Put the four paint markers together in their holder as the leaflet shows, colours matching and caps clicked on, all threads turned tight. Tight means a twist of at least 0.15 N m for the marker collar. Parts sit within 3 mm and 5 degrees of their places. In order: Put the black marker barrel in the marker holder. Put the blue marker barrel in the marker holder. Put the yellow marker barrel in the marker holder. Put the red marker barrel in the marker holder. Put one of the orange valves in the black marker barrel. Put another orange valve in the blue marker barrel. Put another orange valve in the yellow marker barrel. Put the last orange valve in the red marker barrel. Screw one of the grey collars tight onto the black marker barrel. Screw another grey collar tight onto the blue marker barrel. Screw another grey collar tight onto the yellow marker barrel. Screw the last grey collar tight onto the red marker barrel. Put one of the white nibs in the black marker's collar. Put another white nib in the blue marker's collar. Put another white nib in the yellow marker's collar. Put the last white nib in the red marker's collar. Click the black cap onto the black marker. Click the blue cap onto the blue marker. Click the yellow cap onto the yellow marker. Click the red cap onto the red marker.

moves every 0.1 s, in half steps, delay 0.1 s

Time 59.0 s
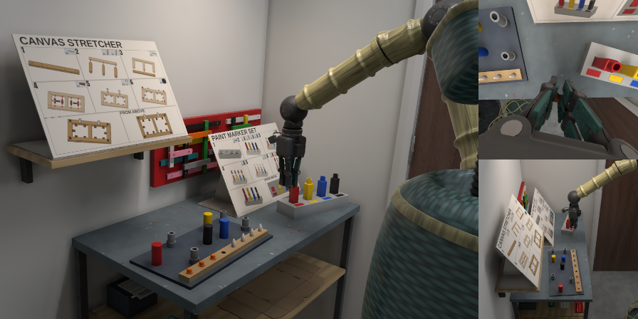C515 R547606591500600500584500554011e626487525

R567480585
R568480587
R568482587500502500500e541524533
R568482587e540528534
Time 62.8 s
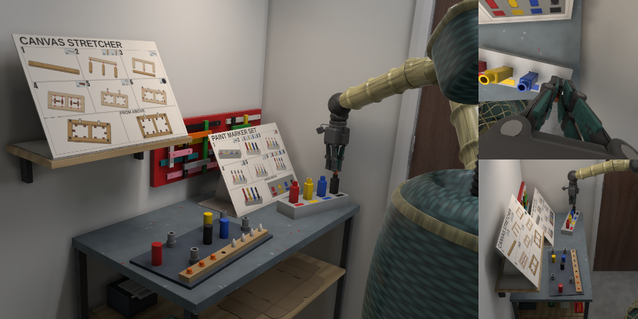C515 R593608647500600500585500553011e646509548

R499510498
R499504498500500500513
R499500498
hold
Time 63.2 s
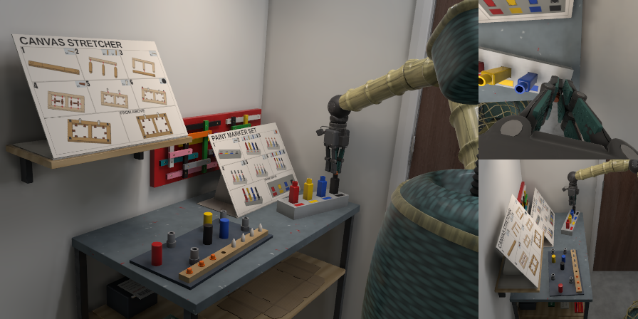C515 R593610648500600500585500553022e646510548

hold
R499496498
R498484496500502500500
R492472490
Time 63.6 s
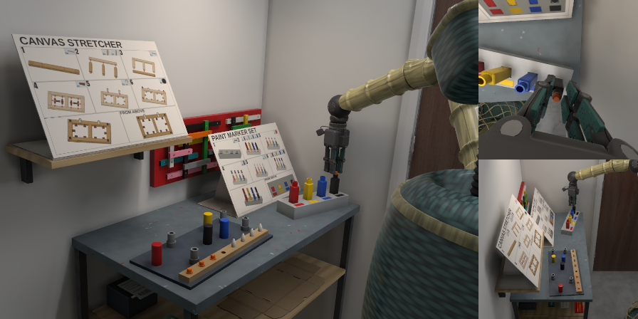C515 R593609647500600500585500552024e646509548

R475466469502504499500
R458470444501506497500e489464468
R442482422499508498500
R435496414500508500500
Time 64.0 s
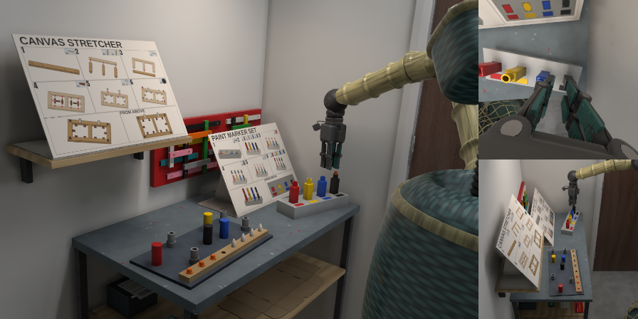C515 R584603637500600500587499549024e643502542

R430506412500508500500
R429510410498508501500
R431510410498510501500e467468466
R432510409500510500500e465470467
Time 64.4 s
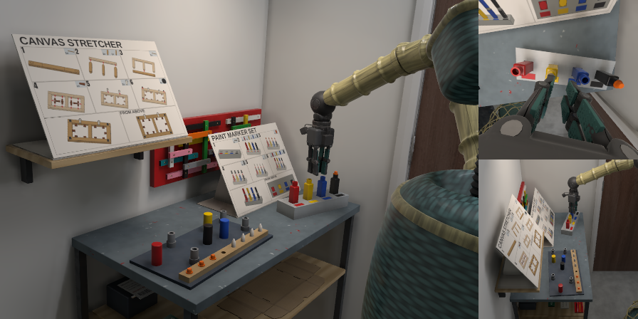C515 R569606618500600500590499543024e635494533

R431510411500508500500e460470465
R431512411498508501500
R431512411498508501500
R431512411500508500500
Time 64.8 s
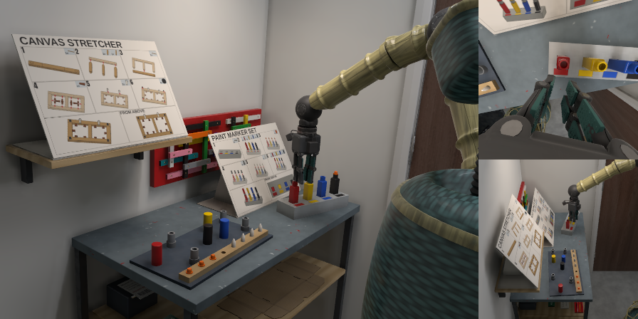C515 R554608599501600500593499537024e624487525

R431510410499508503500
R431510410499508503500e454484462
R434512412498510501500e451486464
R432512413498510501500e447488461
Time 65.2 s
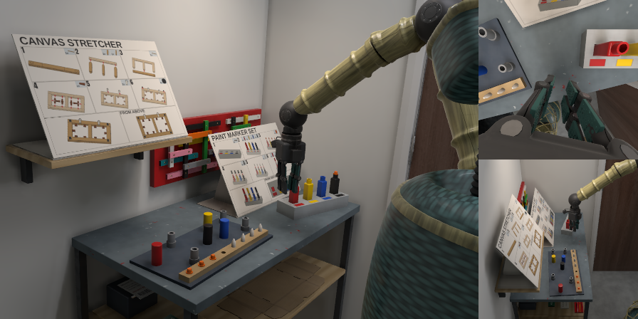C515 R539611579500600500595500531024e612483516

R430510412500508500500e444488458
R431510410500508500500
R431510411498508501500
R432512413498508501500
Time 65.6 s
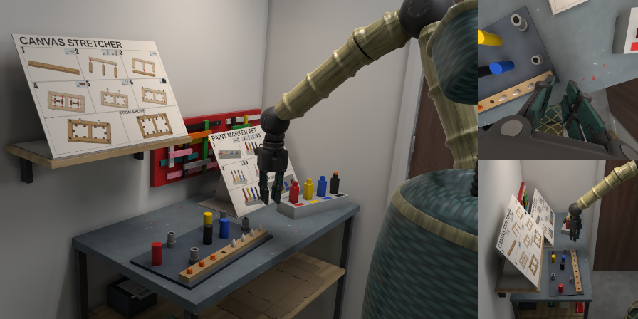C515 R523614560501600500597499524024e599481506

R432512413501508502500
R431512411501508502500e447500455
R431512410498510501500
R432512413498510501500
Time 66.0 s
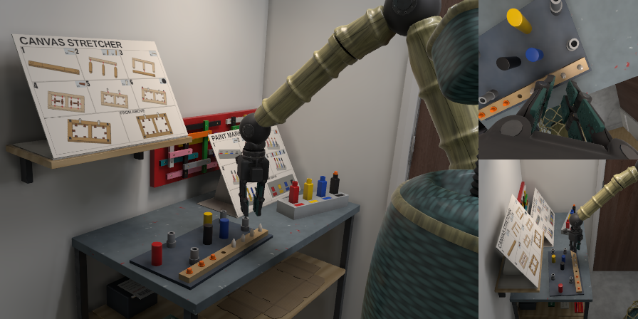C515 R508616541500600500598500518024e586481495

R432512413498508501500
R431512411500508500500
R434518417500508500500
R442524427499508503500
